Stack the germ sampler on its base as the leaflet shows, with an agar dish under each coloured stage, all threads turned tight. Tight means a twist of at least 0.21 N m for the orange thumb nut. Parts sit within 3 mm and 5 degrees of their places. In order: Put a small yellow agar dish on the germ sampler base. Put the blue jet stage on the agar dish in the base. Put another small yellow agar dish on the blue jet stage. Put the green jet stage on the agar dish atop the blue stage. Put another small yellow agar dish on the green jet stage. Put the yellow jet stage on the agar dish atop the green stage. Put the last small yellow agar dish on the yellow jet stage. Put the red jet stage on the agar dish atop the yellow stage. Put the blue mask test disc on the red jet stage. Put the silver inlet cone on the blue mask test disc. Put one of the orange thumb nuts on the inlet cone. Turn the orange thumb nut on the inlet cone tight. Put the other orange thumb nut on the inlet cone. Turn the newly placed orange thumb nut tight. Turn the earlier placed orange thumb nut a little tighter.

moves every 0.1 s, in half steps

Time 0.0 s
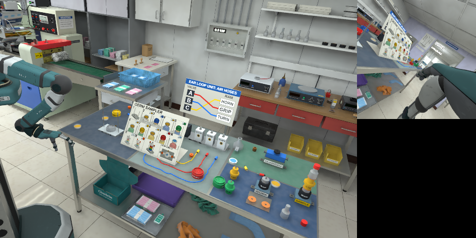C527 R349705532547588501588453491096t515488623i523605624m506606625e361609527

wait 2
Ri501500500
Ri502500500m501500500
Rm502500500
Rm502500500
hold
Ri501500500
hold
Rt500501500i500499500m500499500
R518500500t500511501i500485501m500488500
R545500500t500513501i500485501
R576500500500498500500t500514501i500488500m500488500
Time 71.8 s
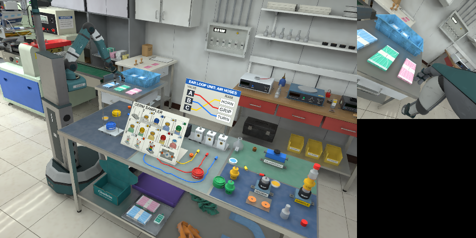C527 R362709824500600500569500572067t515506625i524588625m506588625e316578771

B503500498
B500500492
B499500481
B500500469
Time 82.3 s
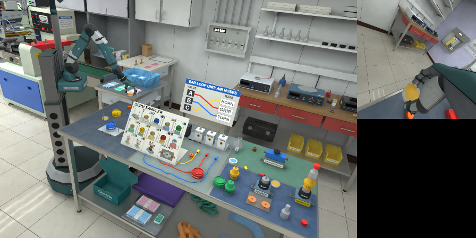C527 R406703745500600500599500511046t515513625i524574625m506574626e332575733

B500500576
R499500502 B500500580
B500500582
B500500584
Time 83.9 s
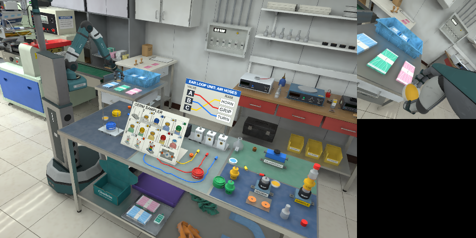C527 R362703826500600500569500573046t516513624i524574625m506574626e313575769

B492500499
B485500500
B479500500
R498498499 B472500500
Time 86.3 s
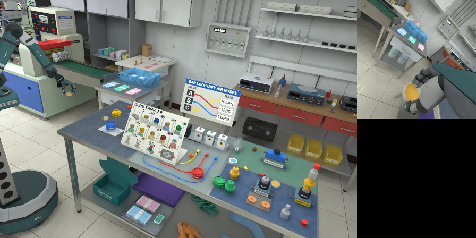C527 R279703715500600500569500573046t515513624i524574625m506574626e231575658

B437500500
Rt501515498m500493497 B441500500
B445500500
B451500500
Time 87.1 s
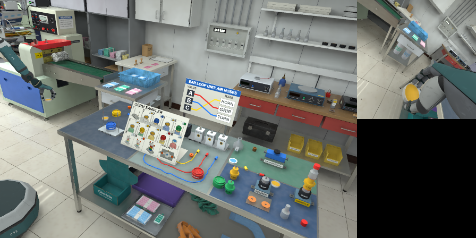C527 R254703681500600500569500573046t515513624i524574625m506574625e206575624

B480500500
B487500500
B493500500
hold
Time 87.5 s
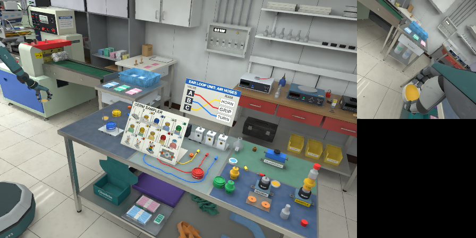C527 R250703676500600500569500573046t515513624i524574625m506574625e202575619

Rt502514498
hold
hold
hold
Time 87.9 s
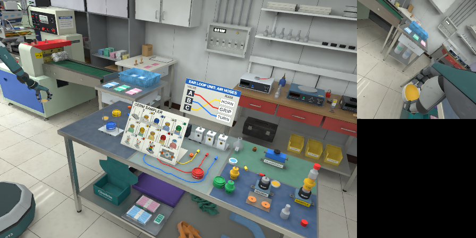C527 R251703676500600500569500573046t516513624i524574625m506574625e202575619

B500500498
B500500492
B500500483
B500500474
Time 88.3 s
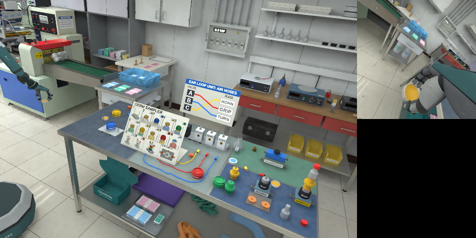C527 R253703674500600500570500571046t516513624i524574625m506574625e203575618

B500500466
R501500498 B500500459
B500500451
B500500444
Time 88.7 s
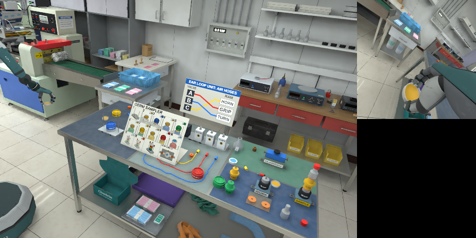C527 R263703664500600500578500563046t516513624i524574625m506574625e208575614

B500500438
R503500499 B500500433
B500500427
B500500422
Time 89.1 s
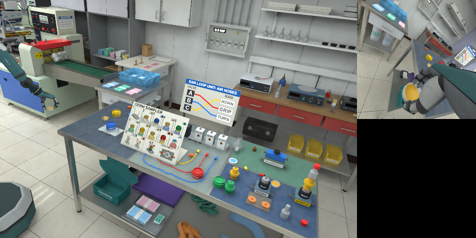C527 R279703643500600500588500547046t516513624i524574625m506574625e214575605

B500500419
B500500416
R498500499500500500500 B500500414
Rt500515498m500494499 B500500413
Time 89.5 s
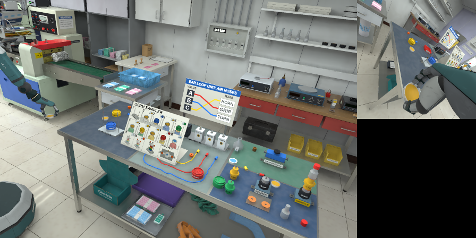C527 R291703614500600500597500524046t516513624i524574625m506574625e219575592

B500500413
R501498498 B500500413
B500500415
B500500417
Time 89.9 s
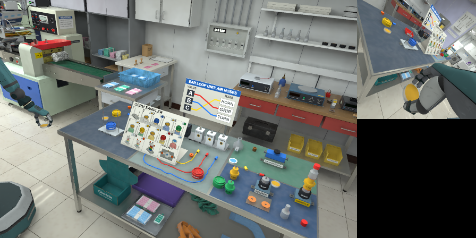C527 R296703581500600500600500499046t515513624i524574625m506574625e221575577

R500500500 B500500421
B500500425
B500500429
B500500434
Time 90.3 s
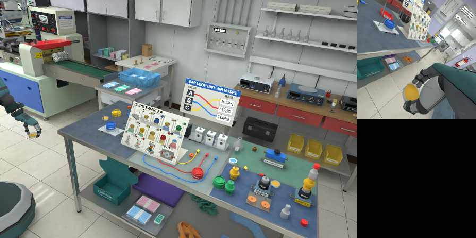C527 R294703552500600500597500478046t515513624i524574625m506574625e220575565

B500500440
R500500500 B500500447
B500500454
B500500462
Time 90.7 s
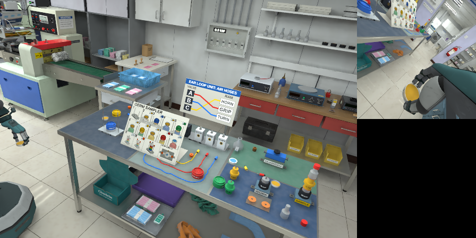C527 R289703531500600500593500462046t515513624i524574625m506574625e218575556

R499500502 B500500470
B500500478
B500500486
R502500501
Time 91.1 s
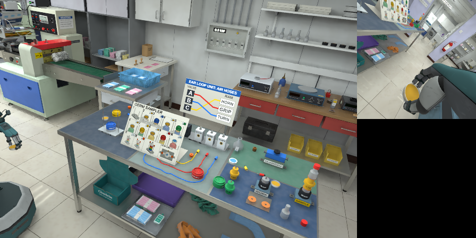C527 R285703523500600500590500456046t515513624i524574625m506574625e216575552

B503500499
B508500501
B514500501
R501500498 B519500501
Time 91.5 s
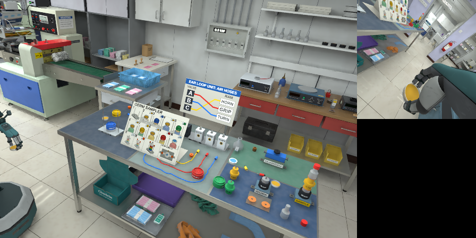C527 R288703522500600500590500456046t515513624i524574625m506574625e219575551

B525500500
B530500500
B535500500
B540500500
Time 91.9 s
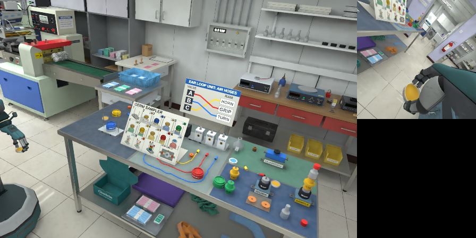C527 R299703518500600500590500456046t515513624i524574625m506574625e230575547

B545500500
B550500500
B554500499
B558500499
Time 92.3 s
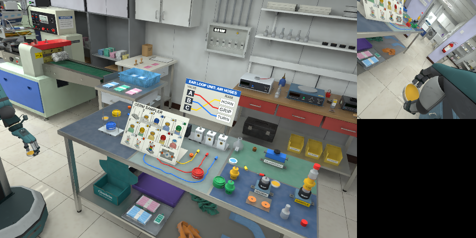C527 R318703511500600500590500456046t515513624i524574625m506574625e249575541

B561500499
B565500500
B568500500
B570500500
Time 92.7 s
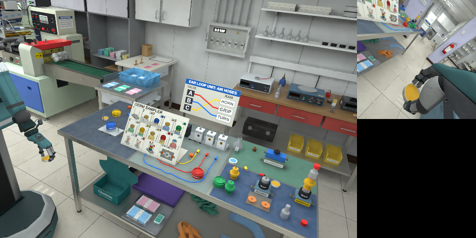C527 R343703502500600500590500456046t515513624i524574625m506574625e274575532

B572500500
B575500500
B577500500
B577500499
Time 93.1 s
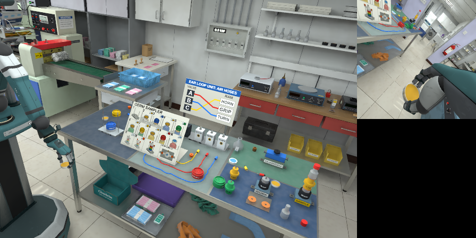C527 R372703492500600500590500456046t515513624i524574625m506574625e303575522

B578500499
B578500499
B578500500
B578500500
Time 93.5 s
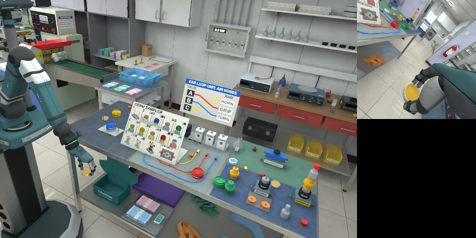C527 R403703481500600500590500456046t515513624i524574625m506574625e334575511

B577500500
B575500499
B573500499
B571500500
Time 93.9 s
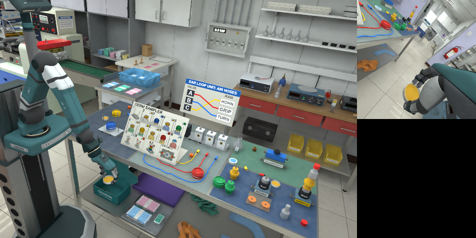C527 R432703470500600500590500456046t515513624i524574625m506574625e364575500

B569500500
B566500500
B563500500
B560500500
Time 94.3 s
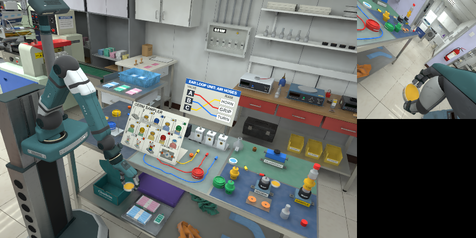C527 R458703461500600500590500456046t515513624i524574625m506574625e390575491

B556500499
B551500499
B546500500
B542500500
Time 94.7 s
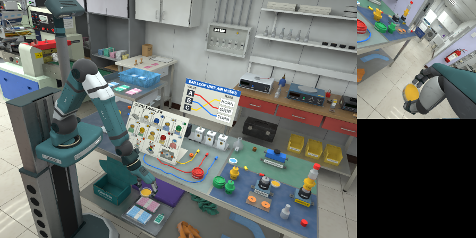C527 R479703454500600500590500456046t515513624i524574625m506574625e410575484

B538500500
B532500500
B527500500
B521500500
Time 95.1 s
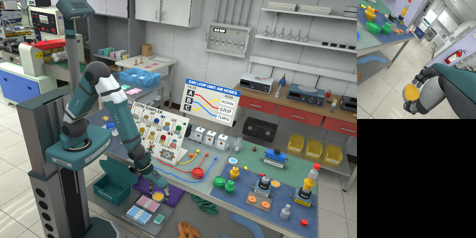C527 R492703449500600500590500456046t515513624i524574625m506574625e423575479

B516500500
B511500500
hold
B501500507
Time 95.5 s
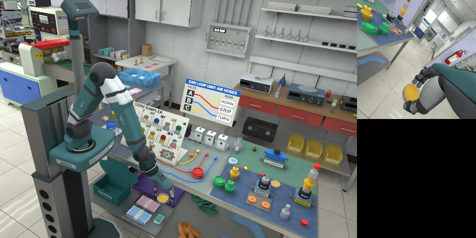C527 R497703447500600500590500455046t515513624i524574625m506574625e428575477

B499500520
R499500502 B500500538
B500500553
R501500503 B500500565
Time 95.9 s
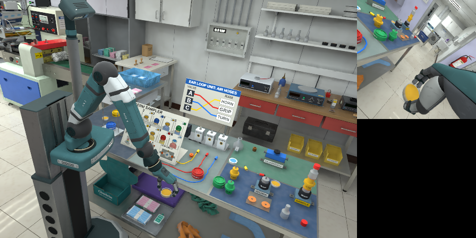C527 R501703459500600500593500464046t515513624i524574625m506574625e430575482

B500500571
B500500572
B500500568
R502500501500500500500 B500500560
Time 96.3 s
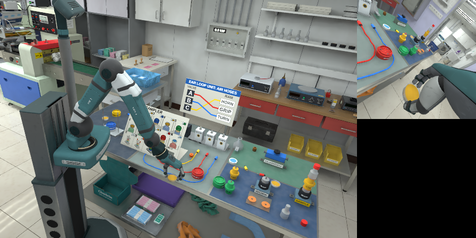C527 R507703486500600500599500484046t515513624i524574625m506574625e433575494

R500500500 B500500548
B500500532
B500500515
R501500498
